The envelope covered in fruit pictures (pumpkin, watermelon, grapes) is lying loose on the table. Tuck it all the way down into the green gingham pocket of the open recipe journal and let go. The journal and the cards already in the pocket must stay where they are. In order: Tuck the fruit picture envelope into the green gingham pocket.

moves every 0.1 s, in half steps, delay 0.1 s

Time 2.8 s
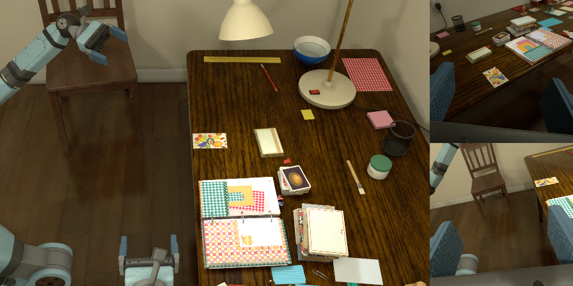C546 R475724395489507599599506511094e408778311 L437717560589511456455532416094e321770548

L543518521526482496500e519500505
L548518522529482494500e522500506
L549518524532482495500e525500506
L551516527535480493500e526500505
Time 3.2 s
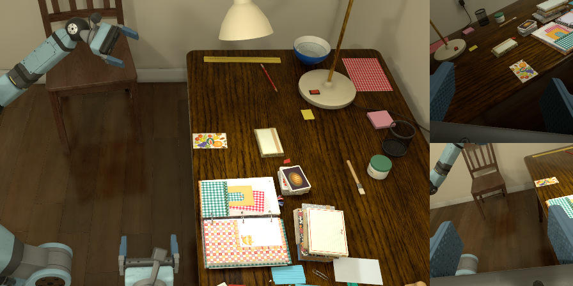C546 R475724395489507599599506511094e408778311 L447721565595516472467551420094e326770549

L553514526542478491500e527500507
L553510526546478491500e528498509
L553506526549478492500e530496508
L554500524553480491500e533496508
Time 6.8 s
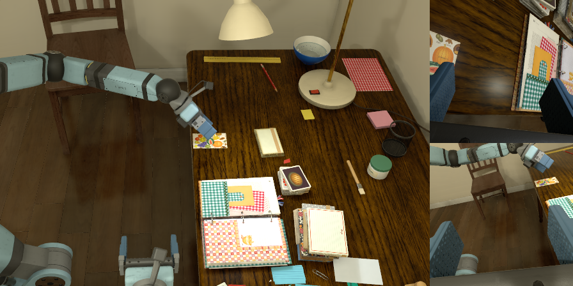C546 R475724395489507599599506511094e408778311 L509765522572565477509458410094e381739565

L499524540543504505500
L498520536538502505500
L501512532533502504500
L500510531525502503500
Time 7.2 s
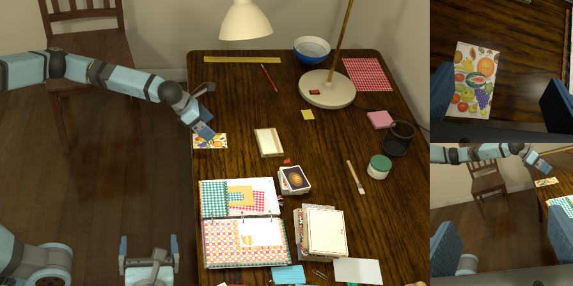C546 R475724395489507599599506511094e408778311 L509769531569572495507486401094e382737566

L499508526520502502500
L500504519517502501500
L500502512513500502500
hold
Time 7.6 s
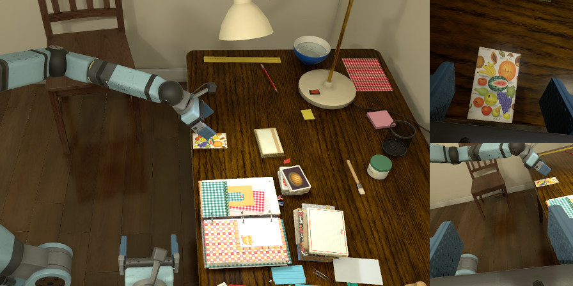C546 R475724395489507599599506511094e408778311 L509770535568573504506500400094e383736566

hold
L519508500500500500488
L539518502
L557536501
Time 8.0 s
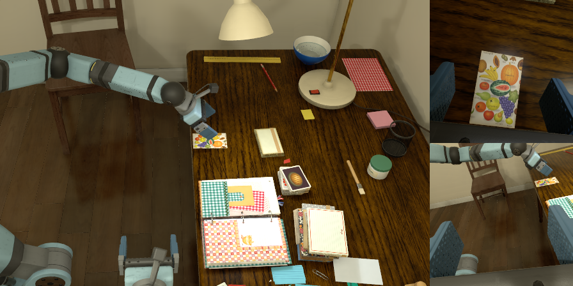C546 R475724395489507599599505511094e408778311 L513772536568573504506500400093e386737564

L564548501
L545548501
L521540499
L507528500
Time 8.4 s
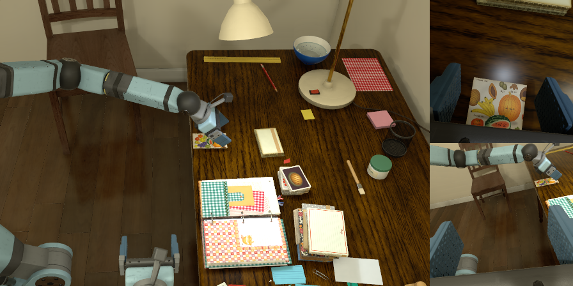C546 R475724395489507599599506511094e408778311 L523782536568573504506500400082e394742557

L501520502
L500514500
L499508498
L499504498
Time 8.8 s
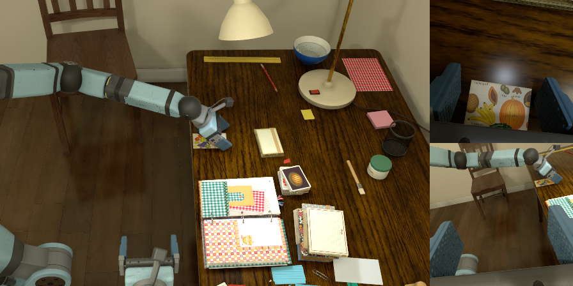C546 R475724395489507599599505511094e408778311 L523785536568573505506500400082e394743556

hold
hold
L500504500500502500496
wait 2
L498504501498500501496
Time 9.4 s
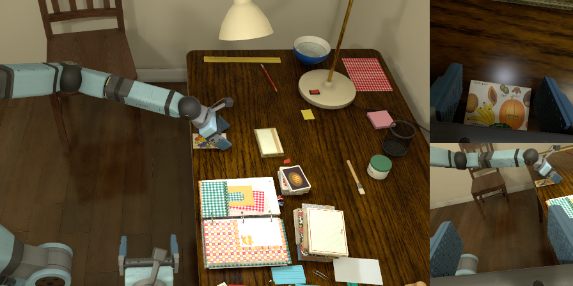C546 R475724395489507599599505511094e408778311 L523785536569573504506500400079e394743556

hold
L500504500501500502496
hold
L499504498498500501496
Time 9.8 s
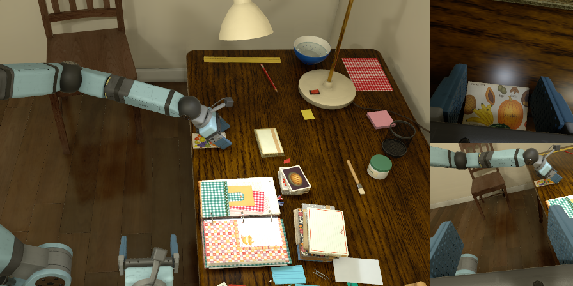C546 R475724395489507599599505511094e408778311 L523785536568573504506501400071e394743556

hold
L500504500500500500496
hold
hold
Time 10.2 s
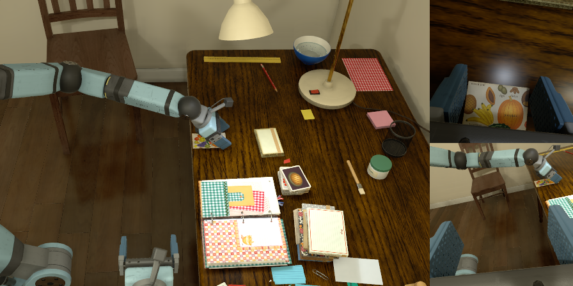C546 R475724395489507599599505511094e408778311 L523785536568573504506500400070e394743556

L501490502
L502474499
L504456491499500498500
L510448478500500496500
L520448455501498495500
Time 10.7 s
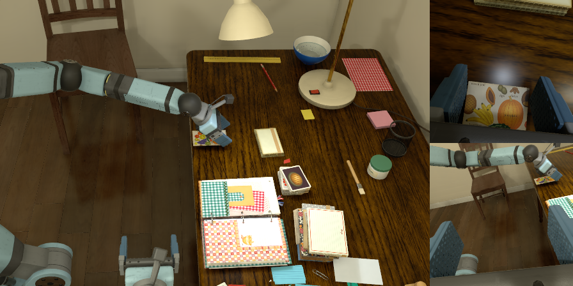C546 R475724395489507599599505511094e408778311 L524779534569572504506500400070e395741556

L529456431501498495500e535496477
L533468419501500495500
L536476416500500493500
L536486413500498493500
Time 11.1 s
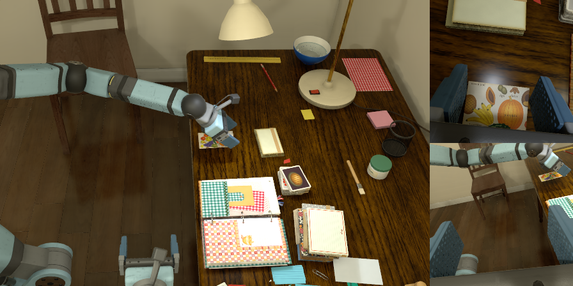C546 R475724395489507599599505511094e408778311 L530770519572569505506500400070e403741549

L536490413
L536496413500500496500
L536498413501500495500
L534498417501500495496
